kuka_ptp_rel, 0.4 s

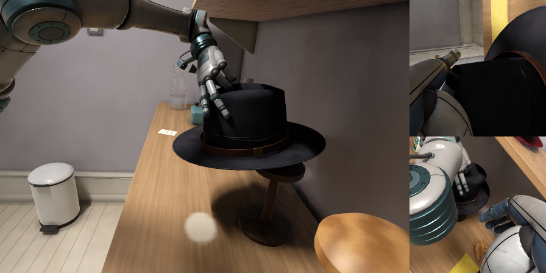R joints 151 20 90 88 -25 -95 65, 352 101 1293, 0 0 -100, 76 65 0, 93, tips 15 -10 122, 21 103 119, 4 105 123, -13 105 119, -28 101 98. L joints 126 -11 -76 88 -129 135 -46, 562 410 1105, 71 8 -69, 0 99 12, 93, tips 8 0 122, 27 -145 86, 5 -124 117, -8 -26 68, -19 -29 65. Torso joints 753. Camera 634 -116 1249, -21 89 -40, 96 27 8

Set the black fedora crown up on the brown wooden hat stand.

R: PTP_REL {A1 0.03, A2 0.05, A3 0.01, A4 0.11, A5 -0.02, A6 0.04, A7 0.04}
L: PTP_REL {A1 -6.97, A2 -1.15, A3 -3.17, A4 -7.50, A5 10.33, A6 -1.79, A7 8.69}
L: GRIP(92.6)
